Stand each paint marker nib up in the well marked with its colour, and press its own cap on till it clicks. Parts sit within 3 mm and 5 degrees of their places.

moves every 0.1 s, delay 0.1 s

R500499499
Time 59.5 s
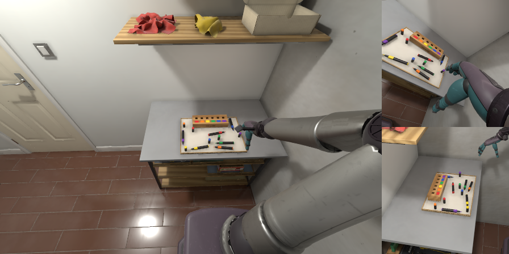C549 R568647365500600500503500600096t515488623i521606624m504606625r487607622l472604602e569531277

B504500501
B514500503
B528500505
B542501508
B552501510
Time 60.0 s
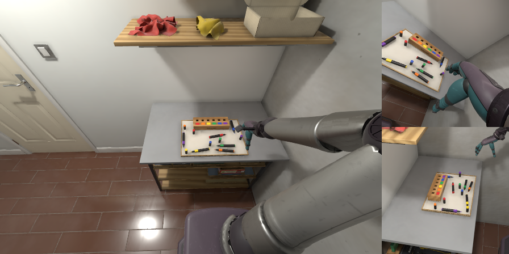C549 R568646366500600500503500600096t515488623i521606624m504606625r487607622l472604602e569531276

B558501511
B559501511
B557502511
B552501510
B543501508
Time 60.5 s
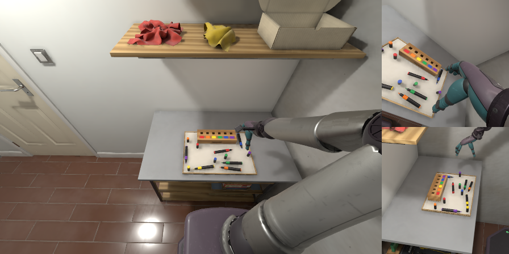C549 R567647365500600500503500600096t515488623i521606624m504606625r487607622l472604602e569531273

B531501506
B517500503
hold
hold
hold
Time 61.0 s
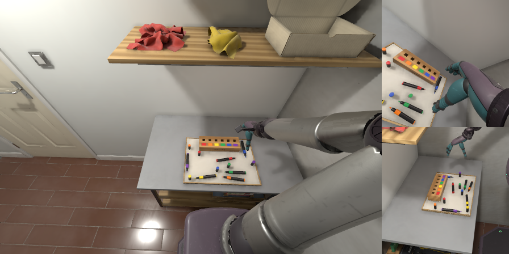C549 R567646365500600500503500600096t515488623i521606624m504606625r487607622l472604602e569531276

hold
hold
hold
hold
hold
Rm500499500
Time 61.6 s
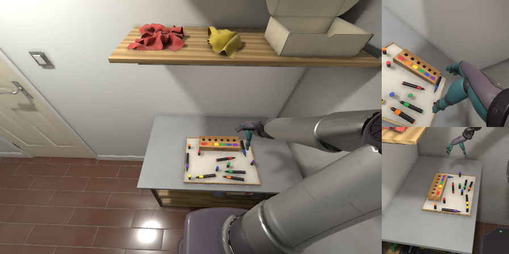C549 R568646365500600500503500600096t515488623i521606624m504606625r487607622l472604602e569531277

Ri498500500m500488501r500494501l500499500
Ri496500500m500457488r500467498l502482507
Ri495500500m502442464r502439474l505451500
Rm502458455r502446453l507438474
Ri498500500m502482467r504471452l505458454
Rm501496486r502494474l503487462
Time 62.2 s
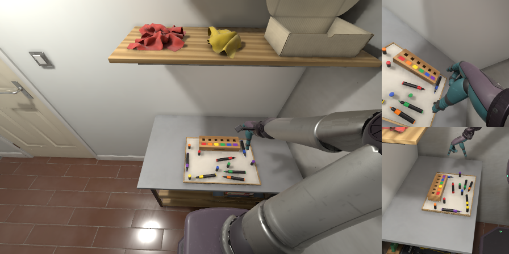C549 R568646365500600500503500600073t515488623i516605624m505548592r489546596l476553601e569531277

Rm500498493r500499492l501500483
Rr500500495l501500494
R498501498501499502500t500510501i500490501m500500497l500500496
R493503495503497505500t500512501i500489501
R485510489505495509500t500514501i500486501l500500499
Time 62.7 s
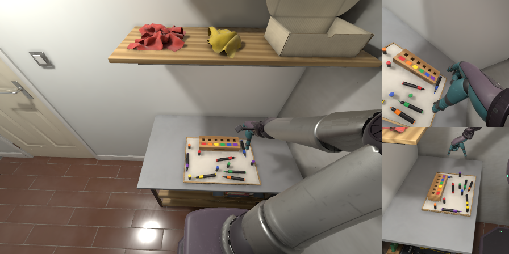C549 R567647365500600500502500600068t515490624i515602625m506543575r490540567l479539561e570531277

R475520484507493513500t500512500i500487500
R469527481507493512500t500513500i500487500
R469527483504495503500t500512500i500488500
R471523486500498494500t500511500i500488500e465490534
R473520489498500489500t500510500i500488500e445484539
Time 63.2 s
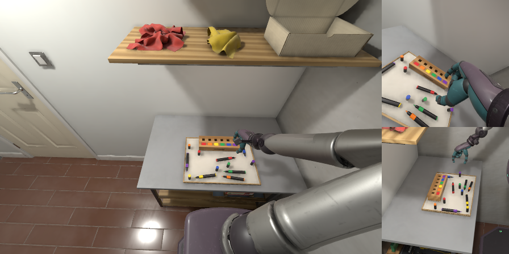C549 R556655360485599507494492599035t515512624i515580625m506544575r490540566l479539560e583538277

R475519489498501488500t500509500i500495500e444488537
R476519489499501486500t500508500i500495500e446494535
R476520488499500485500t500503499i500494499m500500499r500501499e451499535
R475522487499500484500t501516496i502479495m500500497r500501498l500500498e457505535
R472524486499499483500t500506499i500494499m500500499r500500499l500500499e461511539
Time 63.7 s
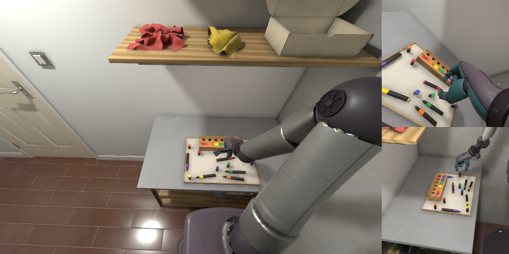C549 R546665355504600505493495600016t515525624i516568625m506544574r490540566l479539560e560533293

R466530484499499480500t501518495i502486495m500500498r500500498l500501498e456521549
R461536480499498477500t499493502i498511503m500500502r500500501l500500501
R457542477500498474500
R456544477501497473500
R461541479501497477500
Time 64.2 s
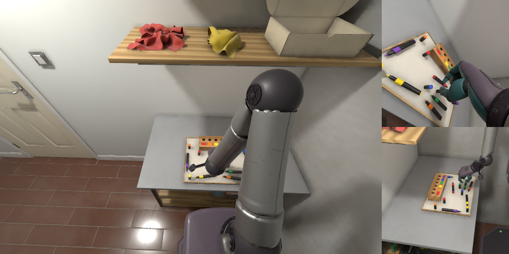C549 R531679348535594505490499599008t515531623i515563625m506544574r490540565l478539559e538544316

R470536482501498484500
R482526488501499491500i500501500
R491519493
R497510498
hold
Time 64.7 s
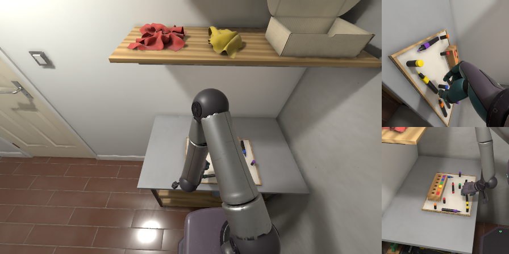C549 R520693341556583508487500599015t515526624i515567626m506544574r490540566l478539559e514564329

hold
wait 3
R501499498
hold
hold
hold
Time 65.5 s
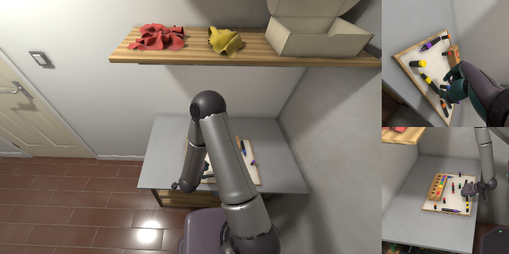C549 R520694341556583507487500599015t515526624i515567626m506544574r490540566l478539559e513566329

R501509499
R500519498500499501500
R500525498
R500523499
R501517499500500500500
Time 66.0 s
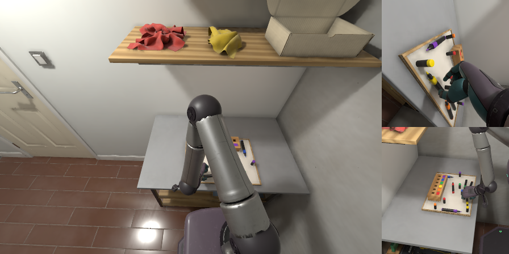C549 R520701340555583508486500599015t515526624i515567626m506544574r490540566l478539559e511571332

R501512499
R501508499
R501505499
hold
hold
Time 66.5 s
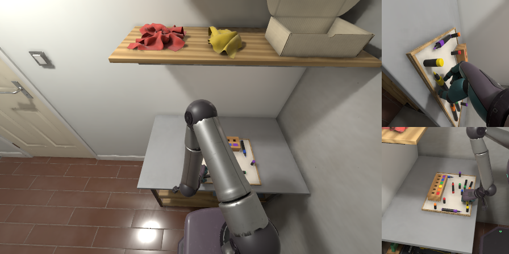C549 R520706340555583508486500599015t515526624i515567626m506544574r490540566l478539559e509578334

R501500499
hold
hold
R501501499
R501502499
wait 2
Rt501501500i500499500
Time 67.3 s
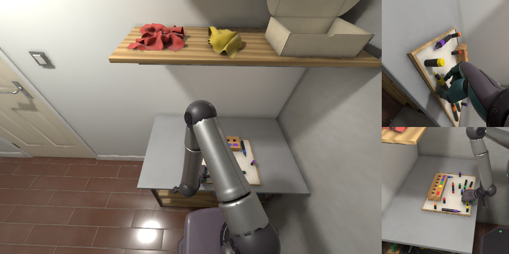C549 R520706341555583508486500599014t514526624i515567625m506544574r490540566l478539559e509578335

Rt501505499i501495499m500500499
Rt501509498i501491498m500500497r500500497l501501498
Rt502512497i502488497
Rm500500497r500500497l501501497
Ri501492498m500500497r500500497
R501499498t500504499m500500497l500500498
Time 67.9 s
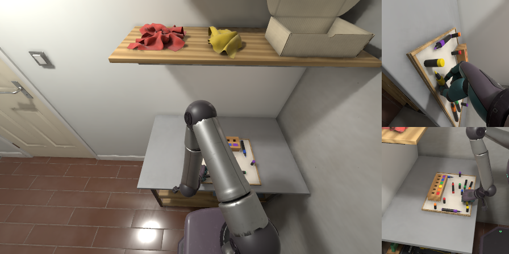C549 R520706341555583508486500599004t516534622i515562624m506544571r490540563l479540557e509578335

R501496498t500505499i501491498m500500497r500500497l500500498
R501491499500501500500t500506499m500500497l500500498e506491499
R502483503500506500500t500504500i501496499m500500497r500501497l500501498
R503477508500513500500t500502500i500499500m500500497l500501498
R506475515500523501500m500500499
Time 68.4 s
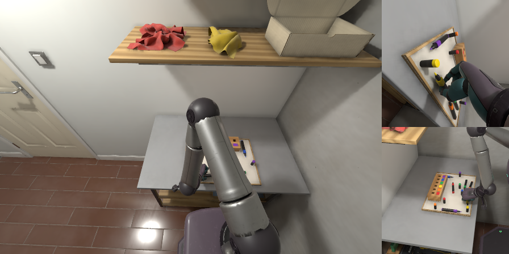C549 R520703341556583505490500600004t515533624i516560625m507544566r490541558l478541553e510576334

R508476522500532502500t500504499i500497499r499501500
R511478526500538504500m500500501r499501501l500499501
R512480529501539505500i500496499
R513481529503539507500r500500501
R514482529505538508500m500500501
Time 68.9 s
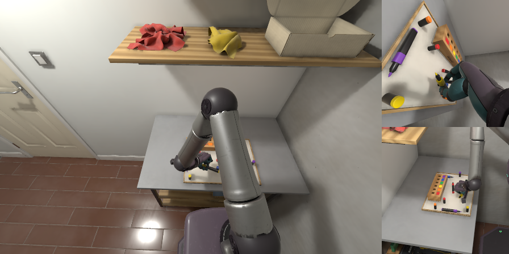C549 R524693351547586479541500591004t515533624i515561625m507544566r490542559l478540553e521565332

R515483529507538509500
R515484529510537510500
R515484528513535511500
R515484527517533511500
R515485526521531511500
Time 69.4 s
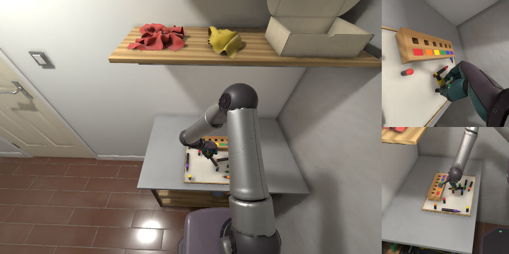C549 R528686364517595473584500554004t515533624i515561625m507544566r490542559l478540554e533562332

R515486525524529510500i501496499
R514486524528526509500
R513486524531523507500
R512487524534519505500
R512488523536516504500
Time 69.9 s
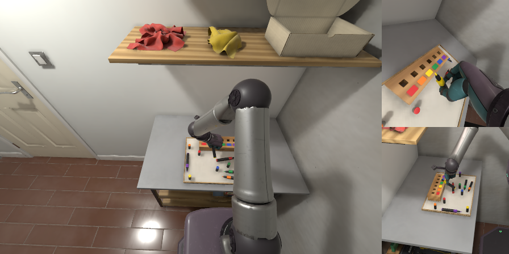C549 R534680377499599511599500514004t515533624i516561625m507544567r490542559l478540554e538556328

R512490523538512503500
R512491523538509501500t501505499i500495499
R511493524538507500500t501507498i500494498m500501499r500501499l501501499
R511495523537505500500t501508498i501492498m500501498r500501498e479522514
R509499521530502500500i501491497m500500497l500501498
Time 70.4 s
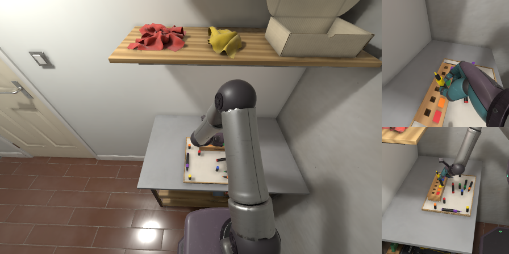C549 R539675391502577563600500498004t515534624i516561625m507544566r490542559l479541553e529556327

R507503516521501500500t501510497i501490497m500500498r500501498
R505506509
R503506503t501506498i501494498m500501499
R502504500502500500500t501503499i501497499m499500500
R501501499m500500502r500499501l501500501
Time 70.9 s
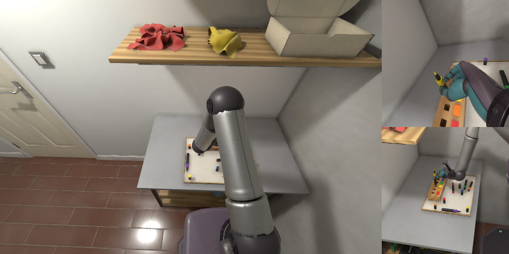C549 R541677397503560580600501496004t515534624i516560625m507545563r490543556l478541551e525564332

Ri500497499m500499503r500499502l501499502
Rr500499502
hold
hold
R502500498501501500500
R503501497
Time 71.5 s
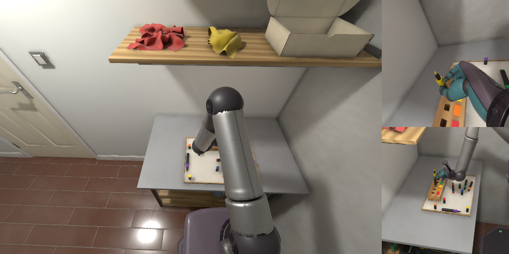C549 R541677397503559580600500496004t516533624i515561625m507544566r490542559l479540553e524565332

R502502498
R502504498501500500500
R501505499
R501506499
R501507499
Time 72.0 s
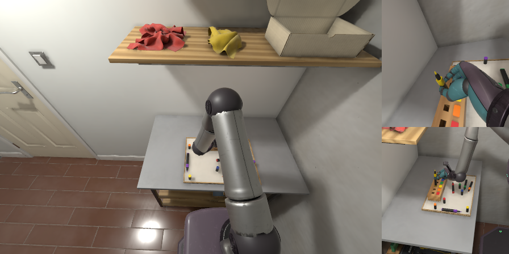C549 R542678396503558581600500496004t516533624i515561625m507544566r490542559l479540553e524567333

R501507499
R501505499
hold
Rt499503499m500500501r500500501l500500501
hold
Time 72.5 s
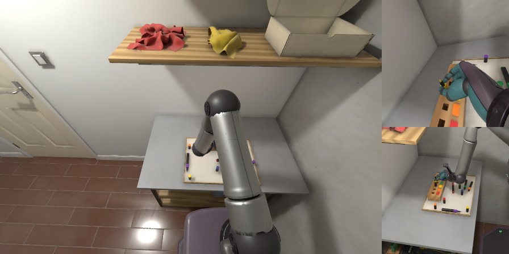C549 R542681397503558581600500495004t517534623i516561625m507544566r490542559l479540553e524569335

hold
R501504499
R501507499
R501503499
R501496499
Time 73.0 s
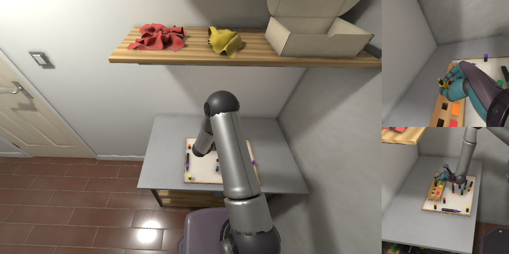C549 R542683397503558581600500495004t515533623i515561625m507544567r490542560l478540554e523570335

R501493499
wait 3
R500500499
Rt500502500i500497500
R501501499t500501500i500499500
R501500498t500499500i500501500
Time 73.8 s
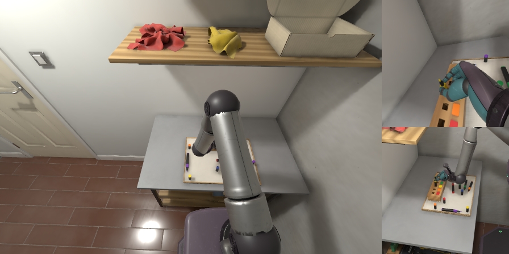C549 R541681397503558581600500495004t515533623i515561625m507544567r490542560l478540554e524569335

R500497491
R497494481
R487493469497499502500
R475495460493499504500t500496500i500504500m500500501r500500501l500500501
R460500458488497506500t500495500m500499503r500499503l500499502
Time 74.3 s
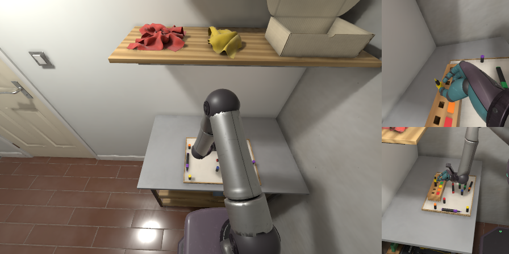C549 R540680391503559581600501496006t515532623i515562625m507544567r490542560l478540554e523567333

R449506460483496508500t500495501i499504500m500498504r500499504l501499504
R443511464481495510500m500499504r500498503l501499503
R441513467480495510500r500499503l501499502
R440515469480495510500t500499500i500501500m499500502r500500502l500500502
R442516471480495509500m499501502
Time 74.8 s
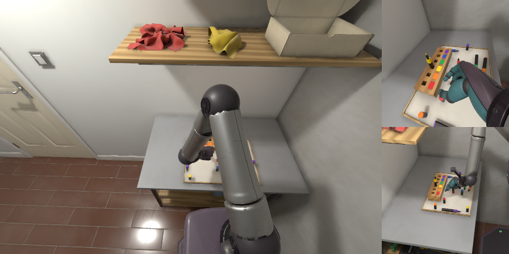C549 R517684373491576564599512500013t515527624i515567625m507542572r490540564l479539558e520560328

R450517475484496508500r500500501
R461517480489497505500
R476516487494499503500
R488514493m500500501
R497509497
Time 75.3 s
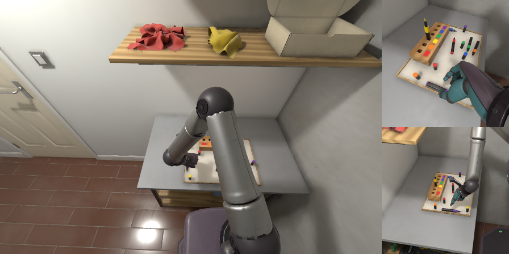C549 R496692362480587546598522501015t515526624i515568625m506543573r490540566l479539560e517563329

R500504499
hold
hold
R501509499500501500500
R500519499500502500500
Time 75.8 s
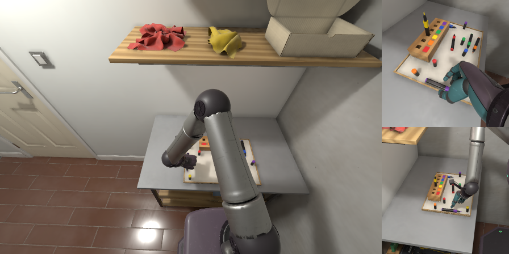C549 R495694362480587545597523501015t515526624i515568625m506543574r490540566l479539560e516565330

R500525499
R500523499
R501517499
R501512499t500503500i500496500
R501508499t501504499i501496499m500501500l500500499
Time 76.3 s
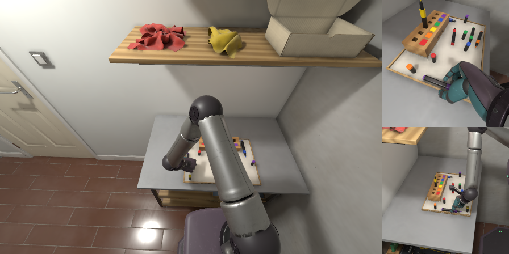C549 R495704362481587545597522499015t515526624i515568625m506543574r490540566l479539560e512573334

R501505499t500504500i500496500l501500500
R501502499t500508500i500496500
Rt500501501i500498501
Rt500504499i500496499m500500499r500500499l500500499
Rt501508497i501491497m500500497r500500497l500500497
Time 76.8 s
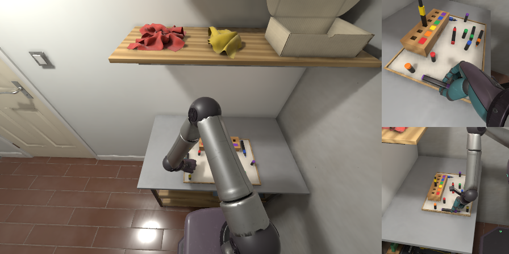C549 R495705362481587545598522499006t515532624i516563625m506544574r490540566l479539560e511575334

Rt501511497i501488497
R500499499m500500497r500500497l501500497
R501496499m500500497r500500497
R501491499500499500500m500500497r500500497l500500498
R503482500498495500500t500508497i501492497m500500497r500500497l500500498
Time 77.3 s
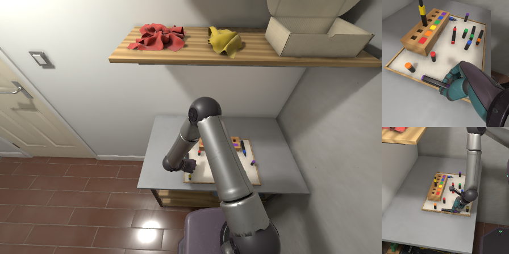C549 R495705362480587545597522499003t515534624i516560625m506544569r490540561l480539555e512575334

R506474502495489499500t500505499i501496499m500500497r500500497l500500498
R511470505490480498500t500504499i500497499m500500497r500501498l500501498
R515469508486473497500t501504499l500501499
R519470511485468495500m500501500r499502500l500501500
R521472512485466493500m500500501
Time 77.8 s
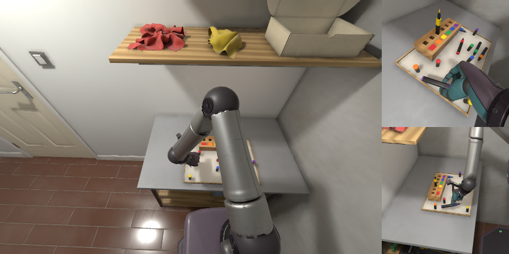C549 R499694363474592527595521522004t515533624i515561625m506544565r491541558l479540553e521564331

R524475513486466491500
R525477514486466490500
R526480514488466489500
R527482514489466488500
R527484513490466486500
